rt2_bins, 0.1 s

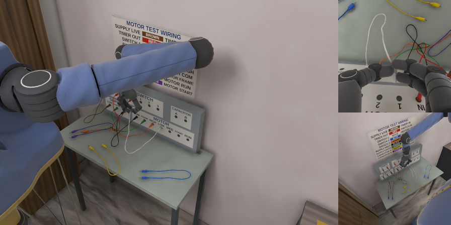R 641 -190 236, 12 -1 -99, 13 99 0, 0, tips 0 -13 159, 15 3 160, -15 14 161. Camera -416 -862 1178, 73 30 -61, 41 -91 3

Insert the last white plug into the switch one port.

0 140 131 125 127 128 122 255 128 128 128 128 128 128 128 128 128
